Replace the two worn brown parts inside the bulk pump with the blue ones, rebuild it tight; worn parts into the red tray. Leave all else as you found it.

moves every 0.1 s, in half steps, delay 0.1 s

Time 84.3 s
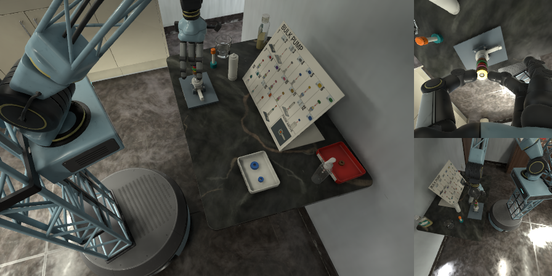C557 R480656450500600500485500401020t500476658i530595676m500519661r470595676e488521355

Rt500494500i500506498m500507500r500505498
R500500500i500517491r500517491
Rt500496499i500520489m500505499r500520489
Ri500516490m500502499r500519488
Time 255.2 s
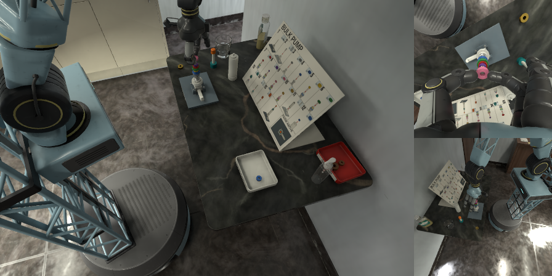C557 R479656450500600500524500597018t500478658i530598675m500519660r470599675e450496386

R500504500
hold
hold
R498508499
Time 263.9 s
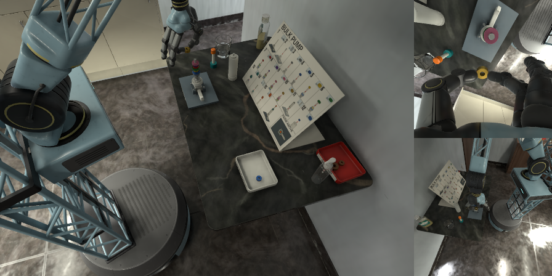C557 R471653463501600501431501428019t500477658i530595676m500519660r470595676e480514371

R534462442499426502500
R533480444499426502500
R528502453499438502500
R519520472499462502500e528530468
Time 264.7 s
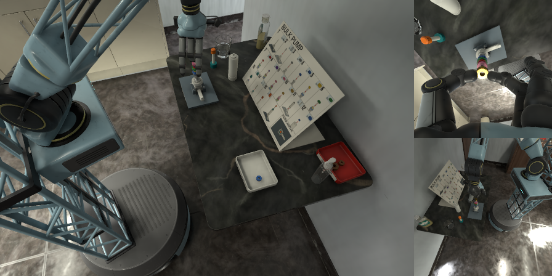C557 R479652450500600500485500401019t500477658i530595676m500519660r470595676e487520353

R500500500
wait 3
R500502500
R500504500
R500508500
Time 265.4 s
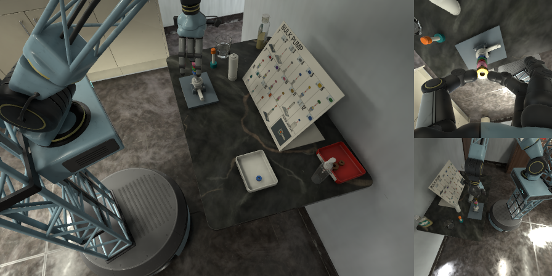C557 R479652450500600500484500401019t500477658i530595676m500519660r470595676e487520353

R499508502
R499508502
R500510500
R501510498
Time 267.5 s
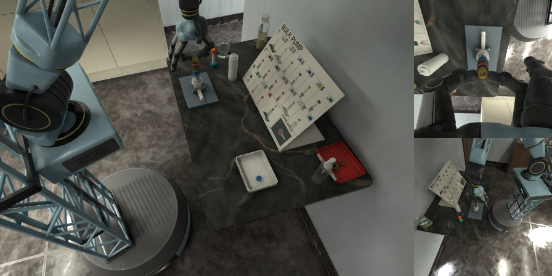C557 R479656450500600500400500492017t500478658i530595676m500519661r470595676e472506367

R500498503500594500500
R500500503500596497500
R502500504500598497500
R502500504500598500500e465484528
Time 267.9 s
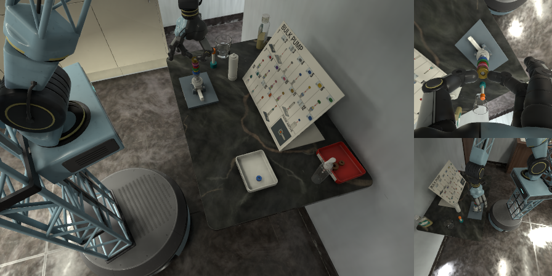C557 R478656450500600500421500561017t500478658i530595676m500518661r470595676e462500375

R502500504500598500500
R503500503500598500500
R502500504500598500500
R503500503500598500500
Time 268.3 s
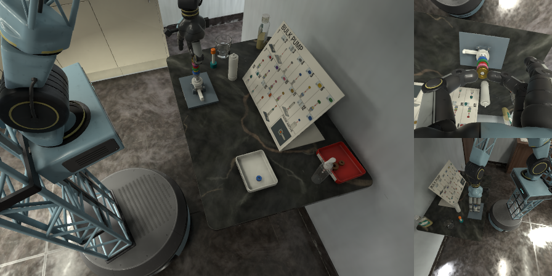C557 R478656450499600500484500599017t500478658i530595676m500518661r470595676e455497381

R503502503498598499500
R502502501500598497500
R503502500501600498500
R504502498500602500500
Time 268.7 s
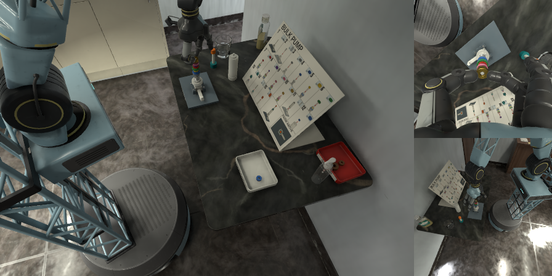C557 R479656450500600501565500576017t500478658i530595676m500518661r470595676e447495388

R504502498500604500500e473494525
R503502497500602500500
R503502497500600500500
R501502496500598500500
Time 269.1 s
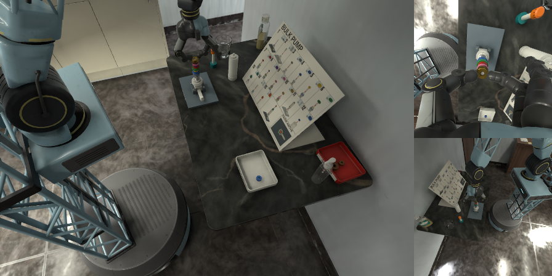C557 R479656450500600501598500518017t500478658i530595676m500518661r470595676e441493393

R501502496500598500500
R500502497499598502500
R498502496497598500500
R498502496498596499500t500507497i500499500m500488494
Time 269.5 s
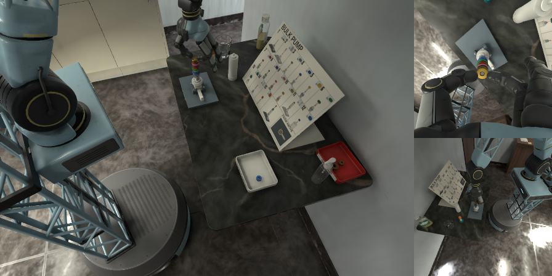C557 R479657449500600501584500445017t500478658i530595676m500518661r470595676e434493399

R498502496500596500500
R498502496500598500500
R497502497499598502500
R497502497499598502500
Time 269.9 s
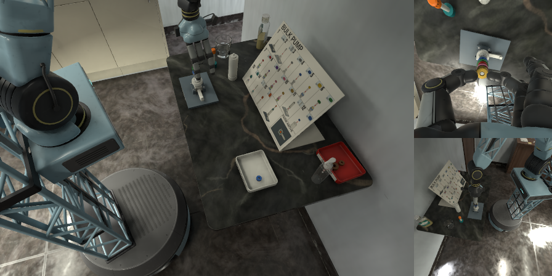C557 R479657449500600501524501403017t500477658i530594676m500518661r470595676e427493405

R497502497499598502500
R497502500498596499500e471508528
R497502500497596500500
R497502500499598502500
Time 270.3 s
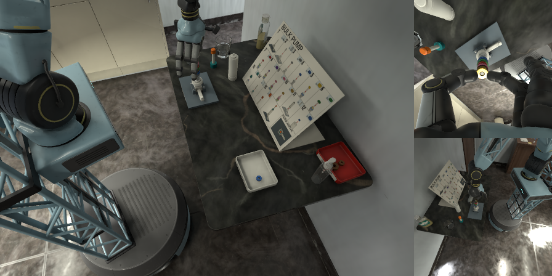C557 R479657449501600500451500413017t500477658i530594676m500518661r470595676e420495411

R499504502500588500500t500505497m500492495
R499504502500552500500t500501500m500497499
Rt500499500m500501500
hold
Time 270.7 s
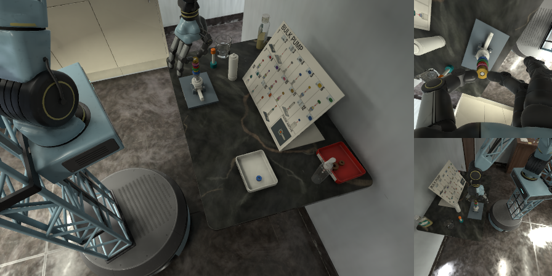C557 R479657449500600500419500441017t500477658i530594676m500518661r470595676e416496414

Rt500498500
R500500500t500498500m500502500
Rt500496500i500502499m500505500r500502499
Rt500494500i500513494m500509500r500512494
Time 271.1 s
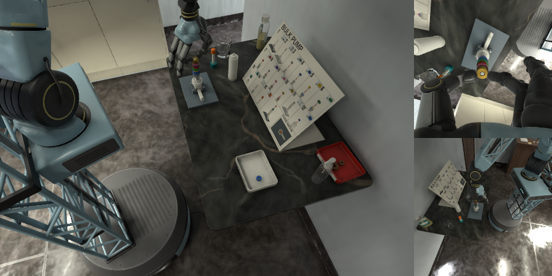C557 R479657449500600500420500441021t500475658i530594676m500520661r470595676e416496415

Rt500496500i500520489m500507500r500520489
Rt500498500m500503500r500520488
Ri500516489m500500499r500517488
Ri500512491r500511491
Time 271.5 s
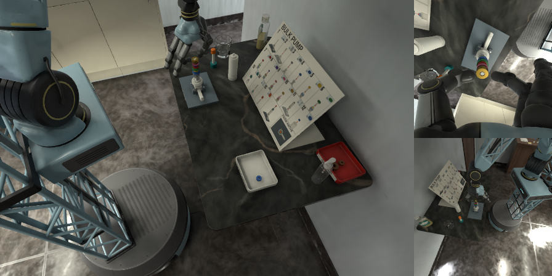C557 R479657449500600500420500440031t500472658i530614665m500526661r470616664e416496415

R500500500500492500500i500510492r500508494
R501500498500454500500
R501502498500418500500r500502498
R501502498500404500500
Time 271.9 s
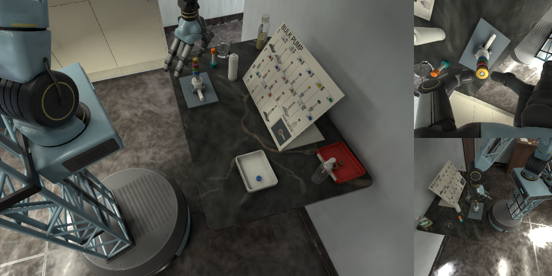C557 R479657449500600500443500418031t500472658i530624658m500525660r470624658e419495412

R500500500500402500500r500501499
R500500500501400498500
R501502498501398498500
R501502498500398500500e539496467
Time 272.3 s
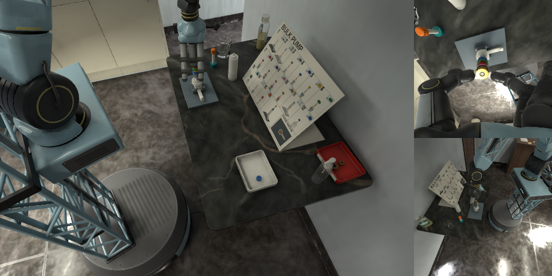C557 R479658449501600500517500402031t500472658i530624657m500525660r470625656e426494406

R502500501500398500500
R502500501500398500500t500501500
R500500500500398500500
R502502501500400500500
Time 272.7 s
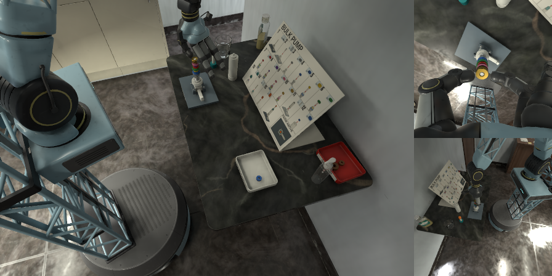C557 R479658449501600500582499443030t500472658i530624657m500525660r470625657e433494400

R502502501502400501500
R499502502500398503500
R500502500500398500500
R500502500500398500500e539506470
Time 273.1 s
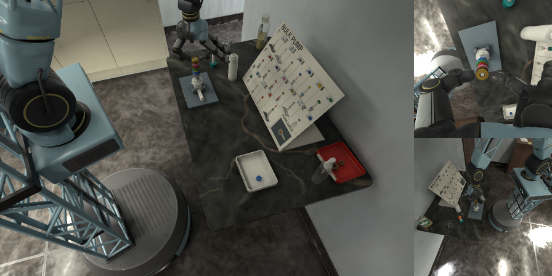C557 R479658450500600500598500518030t500472658i530624657m500525660r470625657e441494394

R499502502500398500500
R500502500500398500500
R499502502499398502500
R499502502499398502500
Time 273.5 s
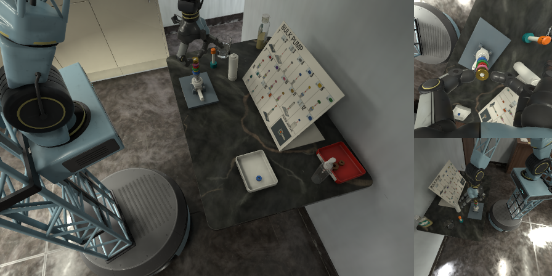C557 R479659450500600500556500583030t500472658i530624657m500525660r470625657e449496388

R500502500502398501500
R498500499502398501500
R498500499500400500500e543516469
R500502500499402502500
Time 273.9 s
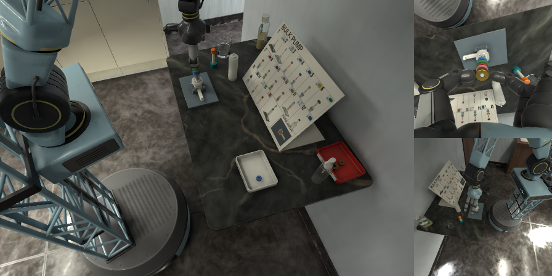C557 R478659450500600500481500598030t500472658i530624657m500525660r470625657e457498382

R501502498499404502500
R501502498500404500500
R498502499500402500500
R500502497499402502500
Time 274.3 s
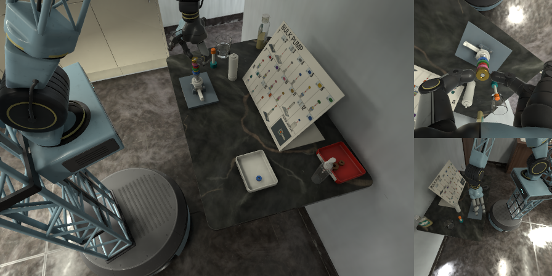C557 R478659450500600499419500558030t500472658i530624657m500525660r470625657e466503375

R501502498500404503500
R501502498502406501500
R501502498500406500500e543530466
R500502497500406500500
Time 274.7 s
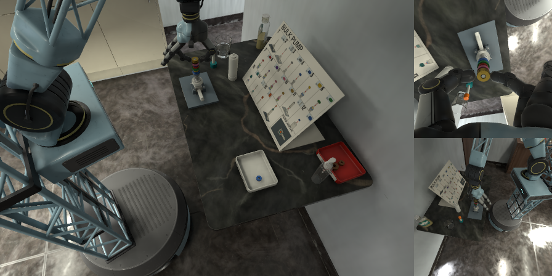C557 R479659450500600499401500488030t500472658i530624657m500525660r470625657e475509368

R501502498500408500500
R501500498500408500500
R500500500499410502500
R501502498499412502500
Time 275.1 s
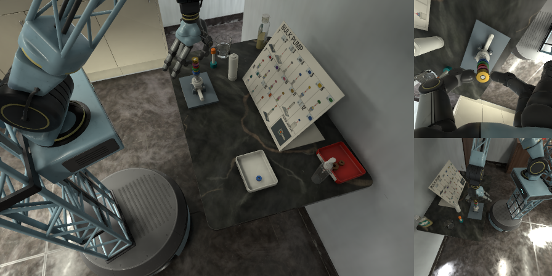C557 R479659450501600499433500426030t500472658i530624657m500525660r470625657e483516362

R503502500502412501500e539542470
R501502498502416501500
R501502498500444500500
hold
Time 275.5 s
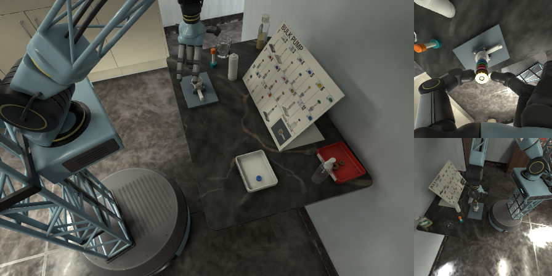C557 R480659449501600500484500401030t500472658i530624657m500525660r470625657e490523356

R499500502500498500500
hold
Rt500501500m500499500
Rt500504500m500496500
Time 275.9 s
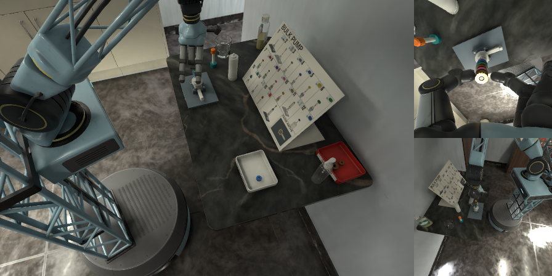C557 R480659450501600500485500401030t500472658i530624657m500525660r470625657e490523356

Rt500505500m500495500
Rm500495500
Rt500499500m500495500
Rm500495500
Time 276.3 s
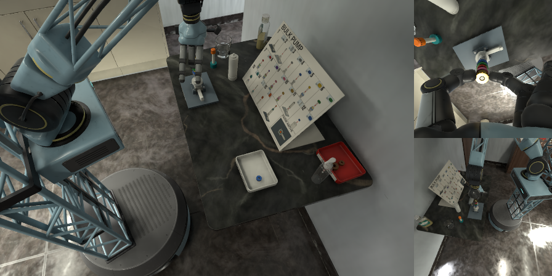C557 R480659450501600500485500401022t500475659i530624657m500520660r470625657e490523356

Rt500501499m500498499r500499501
Rt500505498i500494505m500495497r500494505
R500500500500502500500t500508496i500493506m500492495r500493506
R499500502500530500500i500492506r500493506
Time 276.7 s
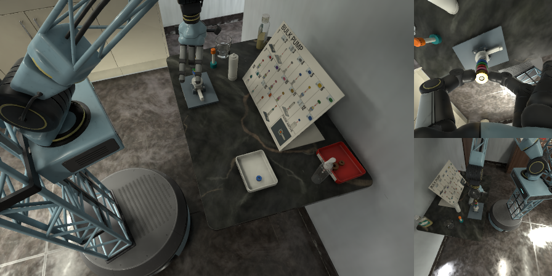C557 R480660450501600500484500401021t500475658i530620661m500519659r470621660e490523356

R497500500500564500500t500508497i500492506m500490496r500492506
R497498500500582500500i500492506r500492506e470468522
R499498502500588500500i500492505r500492506
R499500502498590499500i500492505r500492505
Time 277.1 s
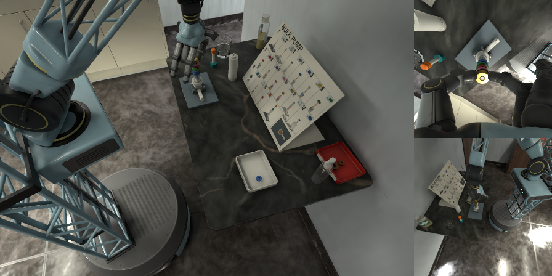C557 R479660449500600500433500425020t500477657i530611668m500519660r470612667e484517361

R497500503500590497500i500492505m500489495r500492505e464468529
R499500504501590498500t500506498i500492505r500492505
R499500504500592500500i500492505r500492504
R500500506498592499500i500493504
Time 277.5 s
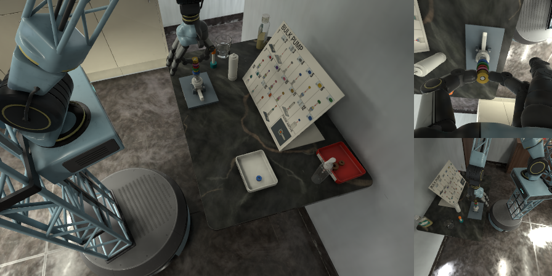C557 R479660449500600500401500486020t500477658i530601673m500520660r470602673e476510367

R500500506498594499500
R500500506501596498500r500496502
R502500507501598498500
R503500505500598500500
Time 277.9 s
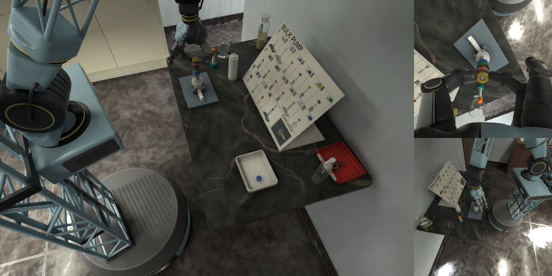C557 R478660450500600500417500556020t500477658i530597676m500519660r470597676e466503375

R503502505500598500500e470486532
R505502507500598500500
R506502505500598500500
R505502504500598500500
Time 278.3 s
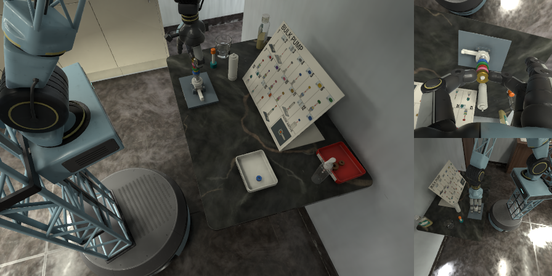C557 R478660450500600500478500598019t500476658i530597676m500519659r470596676e458499382

R506502502500600500500
R507502501499602502500
R506502500499604502500
R507502498500604500500
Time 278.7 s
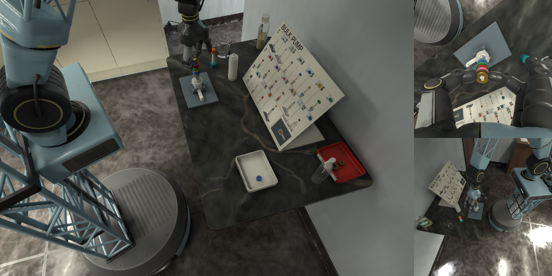C557 R478660450499600500553500585020t500476658i530597676m500519659r470596676e450497389

R505502497500602500500
R504502495500602500500
R505502494500604500500
R504502493500604500500
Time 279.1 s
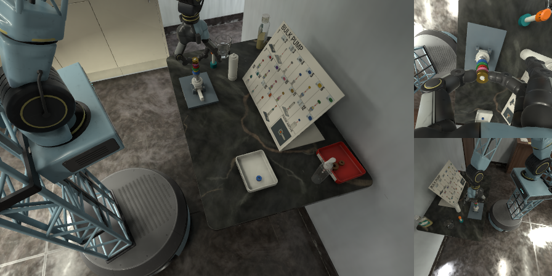C557 R479660450500600501598500521020t500476658i530597676m500519659r470596676e442495396

R502502494499602502500e473498525
R501502493499602502500
R499502492500602500500
R498502493500604500500
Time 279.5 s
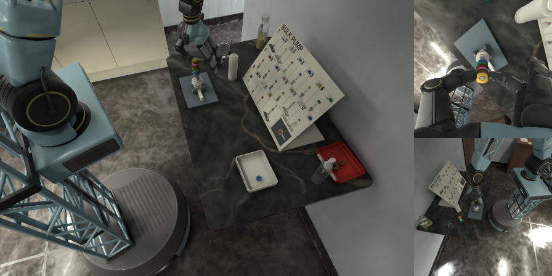C557 R479661450500600501584500446020t500476658i530597676m500519660r470596676e435495401

R498504493499604502500
R495504493499602502500
R494502495500602500500
R495502496500602500500
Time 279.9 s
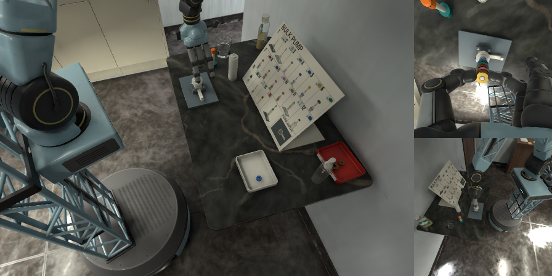C557 R480661449500600501520501402020t500476658i530597676m500519660r470596676e428495408

R494504498499602502500
R494504498499602502500
R494502500497602500500e465510531
R494504500497602500500t500506497m500490496r500499500
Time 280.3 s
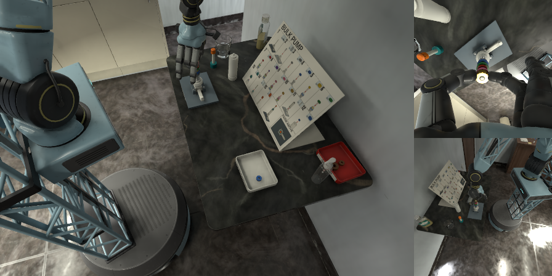C557 R479661448500600500444500417020t500476658i530597676m500519659r470596676e421497414

R496504502500576500500t500503499m500495498
R497502503500532500500t500499500m500499500r500501500
Rm500501500r500501500
Rt500499500
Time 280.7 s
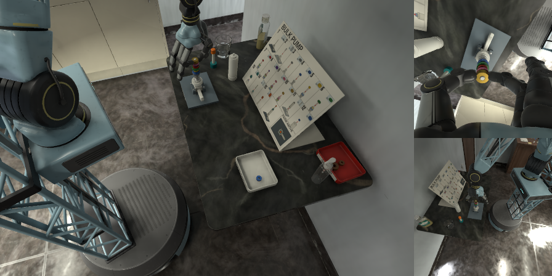C557 R479661448500600500419500441023t500475658i530597676m500521660r470596676e418498417

Rt500499500
Rt500498500m500501500
R498502499500500500500t500495500m500503500
Rm500504500
R500500500t500498500i500503498r500503498
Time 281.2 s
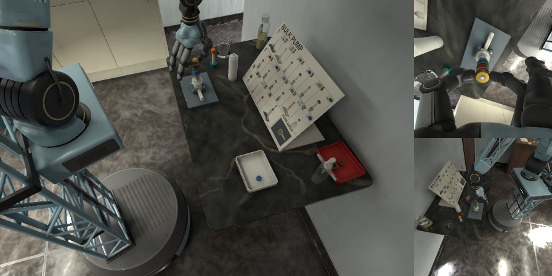C557 R479661449500600500420500441027t500472658i530597676m500523660r470596676e417498417

Ri500515491r500515491
R500500500500472500500t500501500i500517490r500517490
R501500498498430499500i500518488r500519488
R503500497498404499500i500514489r500516489
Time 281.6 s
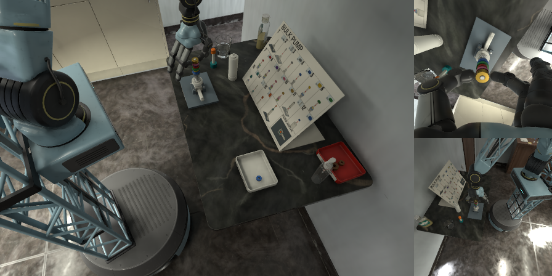C557 R479661449500600499437500422030t500472658i530613666m500525660r470612667e420498416

R501498498500398500500i500510492r500511491
R500498500500398500500i500507494r500507494
R500500500500398500500
R500500500502398501500
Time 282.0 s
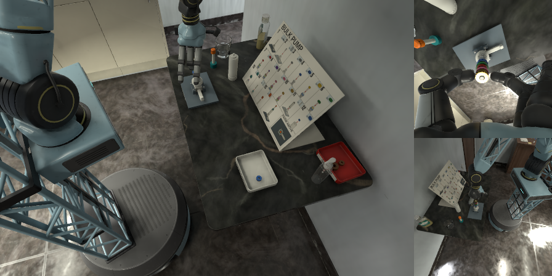C557 R479661449501600499501499400030t500472658i530623658m500525660r470623658e427496409

R502500501502398501500i500501499
R503498500501398498500e540496466
R500500500500398500500
R500500500500398500500
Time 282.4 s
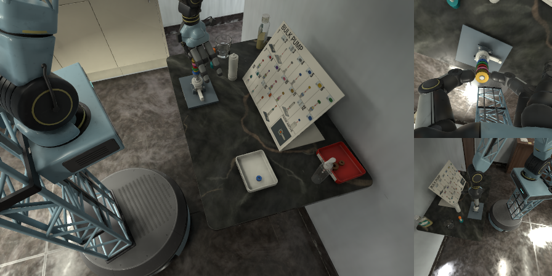C557 R479661449501600500572499431030t500472658i530624657m500525660r470624657e435495402

R502500501502398501500
R500500500502398501500
R500500500500398500500
R499500502500398500500
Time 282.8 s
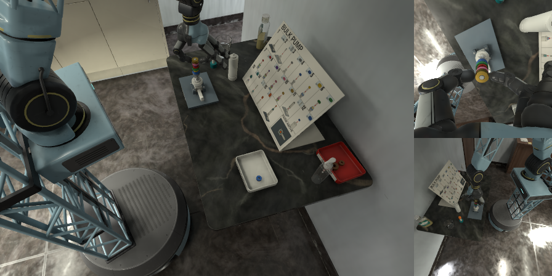C557 R479661449500600501600500503030t500472658i530624657m500525660r470624657e442495396

R499500502500398500500
R500500500499398502500
R499500502499398502500e542510467
R499500502500400500500
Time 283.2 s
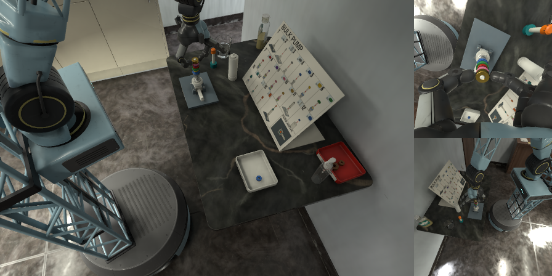C557 R479661450500600500568500573030t500472658i530624657m500525660r470624657e450497390

R500500500502400501500
R500500500500398503500
R501500498499398502500
R500500497500400500500
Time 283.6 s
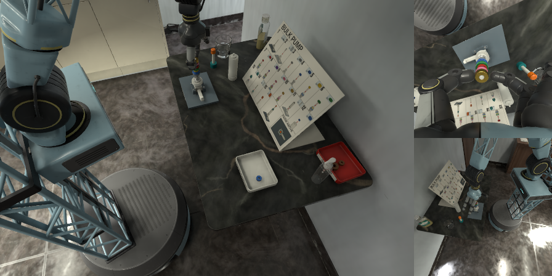C557 R479661450499600500496500600030t500472658i530624657m500525660r470624657e458500383

R498500499500404500500
R500500500500404500500e543520466
R500500500499402502500
R501500496499402502500
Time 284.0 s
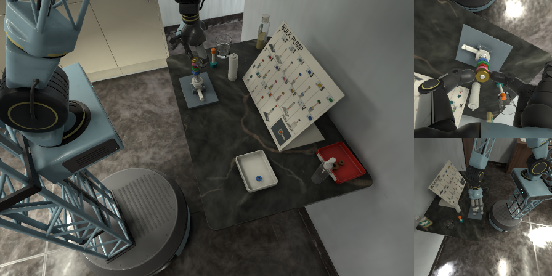C557 R479661450500600499428500570030t500472658i530624657m500525660r470624657e467504376

R500500497502404501500
R500500500502406501500
R501500498500406500500
R501500498499408502500
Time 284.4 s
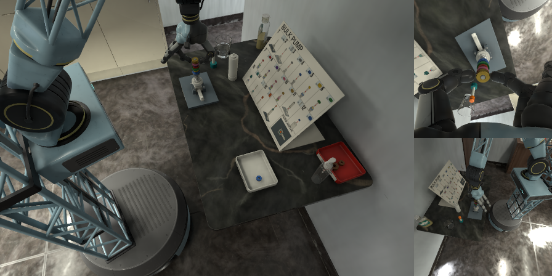C557 R479660450500600500400500503030t500472658i530624657m500525660r470624657e475509369

R501500498499410502500
R501500498500410500500e542534467
R501500498500410500500
R501500498502412501500
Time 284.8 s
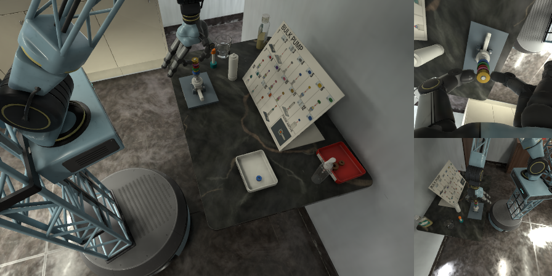C557 R479660450501600499422500437030t500472658i530624657m500525660r470624657e484516362

R501500498500412503500
R501500498500414500500
R503500500500432500500
R500500500500466500500
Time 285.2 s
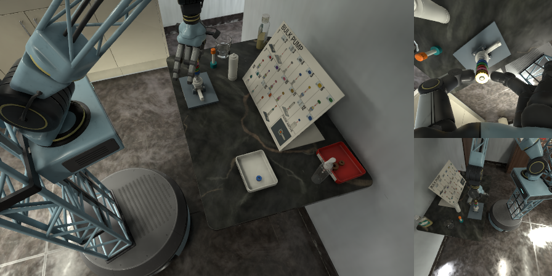C557 R479660450501600500477500403030t500472658i530624657m500525660r470624657e490523356

hold
hold
hold
Rt500503500m500497500
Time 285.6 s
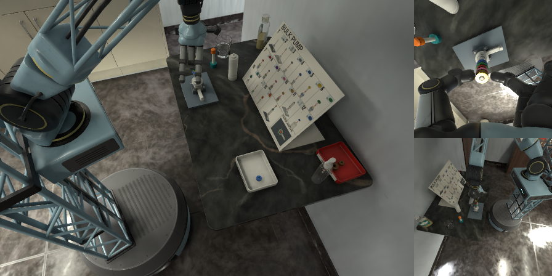C557 R479660450501600500485500401030t500472658i530624657m500525660r470624657e490524356

Rt500505500m500495500
Rt500505500
Rt500499500m500495500
Rm500495500
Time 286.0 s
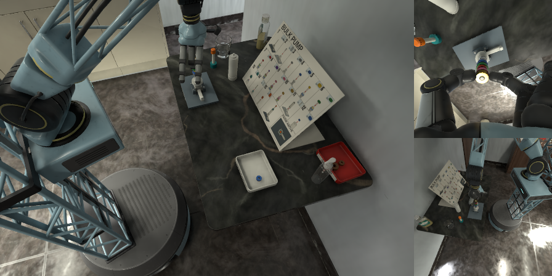C557 R479660450501600500485500401023t500475658i530624657m500521660r470624657e490524356

Rt500501499m500497499
Rt500509496i500495504m500488494r500495504
Rt500516492i500493506m500480487r500493506
R500500500500516500500t500517491i500492506m500476485r500492506
